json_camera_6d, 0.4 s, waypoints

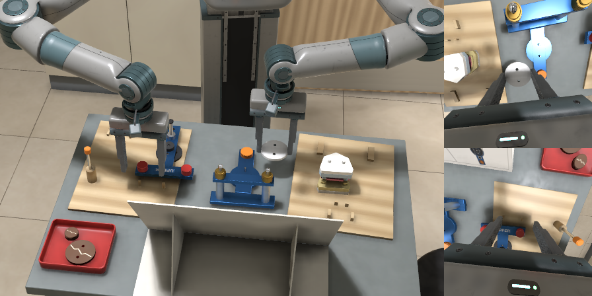R -189 47 1773, -2 73 69, -99 -10 8, 80. L 130 -2 1830, -1 72 70, -99 -8 8, 64. Base. Camera 1342, 1 -72 -69
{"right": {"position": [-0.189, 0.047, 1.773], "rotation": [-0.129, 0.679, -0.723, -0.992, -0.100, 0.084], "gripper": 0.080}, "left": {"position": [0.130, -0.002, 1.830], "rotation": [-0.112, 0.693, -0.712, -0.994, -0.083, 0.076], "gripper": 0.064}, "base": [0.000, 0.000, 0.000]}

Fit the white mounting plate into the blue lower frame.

{"right": {"position": [-0.140, 0.004, 1.839], "rotation": [-0.092, 0.686, -0.721, -0.996, -0.071, 0.060], "gripper": 0.080}, "left": {"position": [0.058, 0.042, 1.817], "rotation": [-0.095, 0.689, -0.718, -0.995, -0.072, 0.062], "gripper": 0.054}, "base": [0.000, 0.000, 0.000]}
